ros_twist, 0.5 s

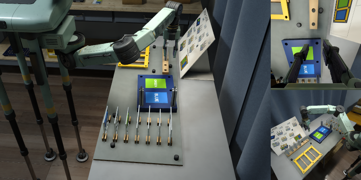R 715 130 994, 0 -1 -100, 100 2 0, 38. Base. Camera 636 -1171 1767, -6 78 -62, 100 8 0

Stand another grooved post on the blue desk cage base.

twist: {linear: {x: -0.018, y: 0.230, z: -0.019}, angular: {x: 0.01, y: 0.00, z: -0.02}}
gripper: {position: 0.038}
cmd_vel: {linear: {x: 0.000, y: 0.000}, angular: {z: 0.000}}
